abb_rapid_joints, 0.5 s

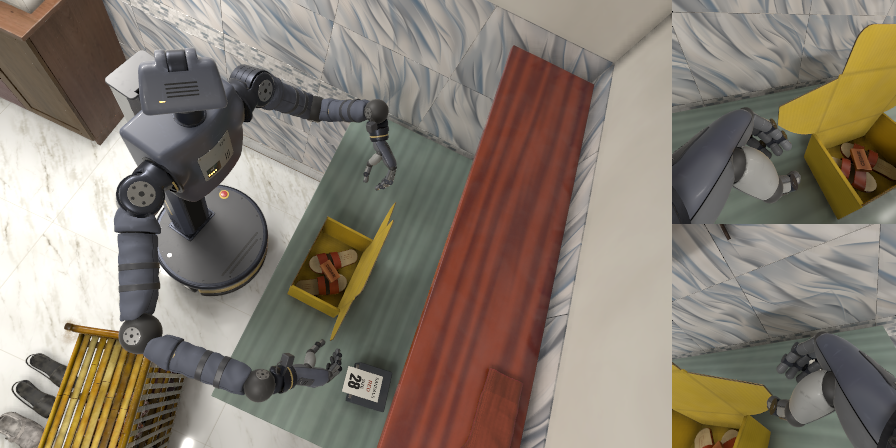R joints 68 52 -60 71 118 -47 19, 680 -241 1049, -2 84 -54, 100 2 0, 31, tips 15 24 125, 21 70 125, 4 70 125, -12 71 121, -27 73 109. L joints 24 39 10 115 69 -88 39, 515 269 1041, 3 -65 -76, -100 -5 0, 28, tips 15 -25 124, 21 -68 125, 4 -69 125, -13 -71 121, -28 -73 109. Torso joints 681. Base. Camera 557 -409 2190, -5 39 -92, 82 54 18
T_ROB_R: MoveAbsJ [68.4,51.9,-60.4,71.1,117.7,-46.8,18.8], vmax, fine, tool0;
T_ROB_R: g_MoveTo 30.9;
T_ROB_R: Set_thumb [15.3,24.3,124.6];
T_ROB_R: Set_index [20.8,69.9,125.1];
T_ROB_R: Set_middle [4.2,70.5,125.1];
T_ROB_R: Set_ring [-12.5,71.2,121.4];
T_ROB_R: Set_little [-27.1,73.0,108.9];
T_ROB_L: MoveAbsJ [23.5,39.2,9.5,115.0,69.0,-88.0,38.5], vmax, fine, tool0;
T_ROB_L: g_MoveTo 28.4;
T_ROB_L: Set_thumb [15.1,-25.5,124.1];
T_ROB_L: Set_index [20.9,-68.5,125.3];
T_ROB_L: Set_middle [4.3,-69.4,125.3];
T_ROB_L: Set_ring [-12.9,-71.1,121.1];
T_ROB_L: Set_little [-28.0,-73.5,109.3];
Set_torso [680.8];
Set_base [0.0,0.0,0.0];

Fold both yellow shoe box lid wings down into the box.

T_ROB_R: MoveAbsJ [68.4,52.1,-60.5,71.5,117.5,-46.7,19.1], vmax, fine, tool0;
T_ROB_R: g_MoveTo 31.8;
T_ROB_R: Set_thumb [15.4,23.4,124.7];
T_ROB_R: Set_index [20.8,70.5,125.0];
T_ROB_R: Set_middle [4.2,70.8,125.0];
T_ROB_R: Set_ring [-12.5,71.1,121.4];
T_ROB_R: Set_little [-27.1,72.8,108.9];
T_ROB_L: MoveAbsJ [29.0,31.9,10.0,100.7,64.2,-78.2,41.1], vmax, fine, tool0;
T_ROB_L: g_MoveTo 32.0;
T_ROB_L: Set_thumb [15.2,-23.0,124.7];
T_ROB_L: Set_index [20.9,-70.0,125.8];
T_ROB_L: Set_middle [4.3,-70.2,125.8];
T_ROB_L: Set_ring [-12.9,-71.0,121.1];
T_ROB_L: Set_little [-27.9,-73.3,109.3];
Set_base [0.1,0.0,0.0];
